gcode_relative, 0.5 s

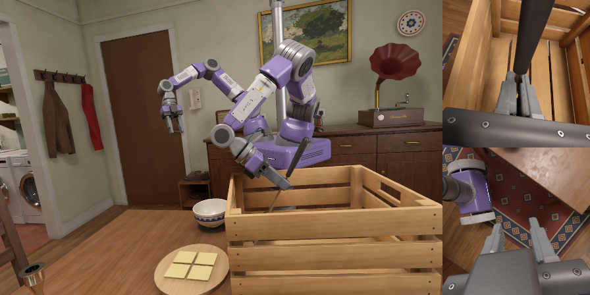R 440 -234 333, 0 37 -93, 100 0 0, 40. L 361 360 189, -54 50 -67, 66 75 3, 8. Camera 826 800 418, -51 -84 -17, -84 53 -9

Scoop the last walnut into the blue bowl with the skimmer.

T2 G91 G1 X0.1 Y-0.2 Z-1.3 A0.0 B0.0 C0.0 S0.0
